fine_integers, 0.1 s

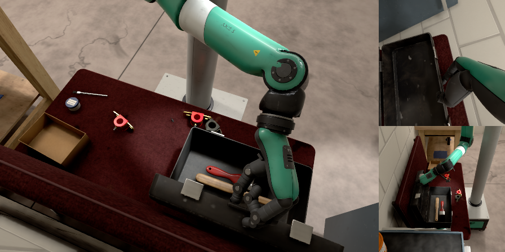R 410 265 335, 52 -36 -77, 73 66 19, 12, tips 23 37 151, 22 86 154, 9 54 90. Camera 543 188 844, -46 -15 -88, -36 93 2
41033,26474,33471,10728,22157,-1325,1229,2256,3726,15147,2243,8585,15432,873,5405,8969

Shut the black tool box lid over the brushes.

38481,26398,33505,10278,22239,-686,199,2145,3550,15164,2292,7947,15334,872,5408,8931
